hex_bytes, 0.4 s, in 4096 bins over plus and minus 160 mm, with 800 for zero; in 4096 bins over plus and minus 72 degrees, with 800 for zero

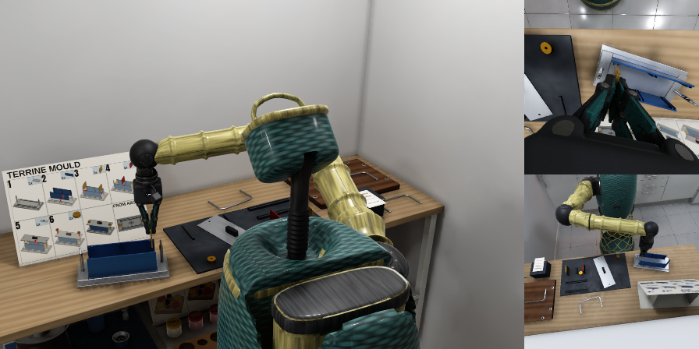R -322 917 1566, 0 100 0, -98 0 -22, 3. Base. Camera 1073, 1 43 90, 100 -1 0

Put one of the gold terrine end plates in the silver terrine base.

80680284D800800800FFF800800800
